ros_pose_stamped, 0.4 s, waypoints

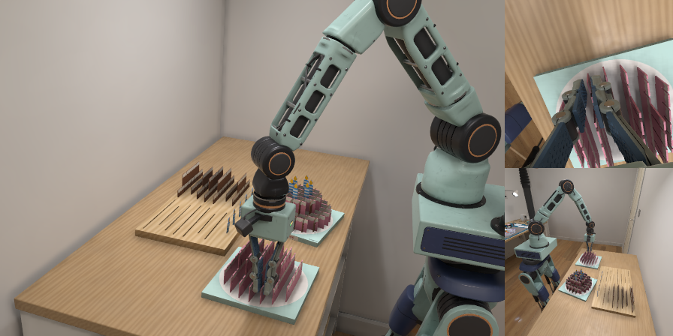R 388 263 63, -1 0 -100, 100 -9 -1, 10. Base. Camera 206 1111 669, 23 -90 -37, -96 -28 6
pose: {position: {x: 0.3881, y: 0.2629, z: 0.0625}, orientation: {x: -0.737, y: -0.676, z: 0.003, w: 0.001}}
gripper: {position: 0.0098}
base: {forward: 0.0000, left: 0.0000, turn_left: 0.000}

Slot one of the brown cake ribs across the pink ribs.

pose: {position: {x: 0.3881, y: 0.2629, z: 0.0825}, orientation: {x: -0.737, y: -0.676, z: 0.003, w: 0.001}}
gripper: {position: 0.0167}
base: {forward: 0.0001, left: -0.0001, turn_left: 0.000}
